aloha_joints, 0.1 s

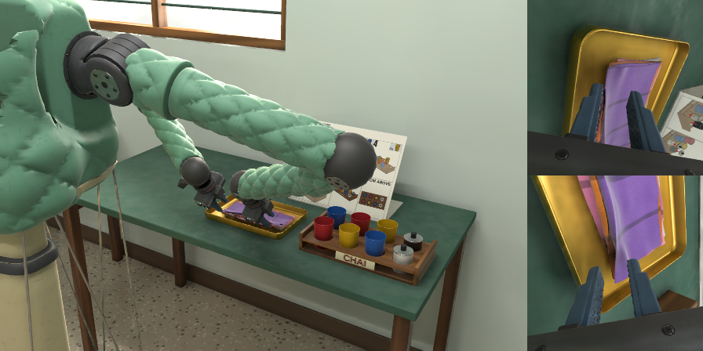R joints 19 77 -68 131 3 -57 -3, 512 -402 835, 62 -5 -78, 78 -7 62, 26. L joints 76 -1 -122 109 29 -86 34, 529 -219 837, 62 -5 -79, 78 -7 62, 26. Torso joints 823. Base. Camera -856 -1086 1626, 82 42 -39, 46 -89 1
[1.323, -0.014, -2.133, 1.907, 0.513, -1.494, 0.592, 0.24, 0.336, 1.341, -1.179, 2.285, 0.048, -0.989, -0.049, 0.24, 0.823, 0.000, 0.000, 0.000]

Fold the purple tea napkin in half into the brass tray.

[1.346, -0.001, -2.106, 1.925, 0.584, -1.466, 0.570, 0.26, 0.374, 1.356, -1.172, 2.306, 0.176, -1.008, -0.115, 0.24, 0.823, 0.000, 0.000, 0.000]
